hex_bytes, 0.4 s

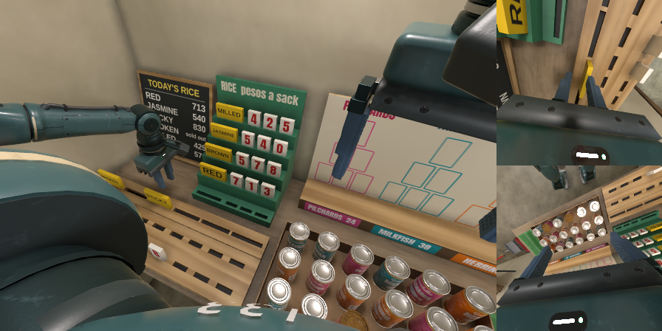R 144 154 133, 0 100 0, -83 0 56, 110. L -246 496 469, 0 100 0, -42 0 -91, 28. Base. Head 34 43. Camera 624, 0 68 73, 100 0 0

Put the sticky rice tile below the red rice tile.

80080080080080080000067D90995D800800800BED800800800800800
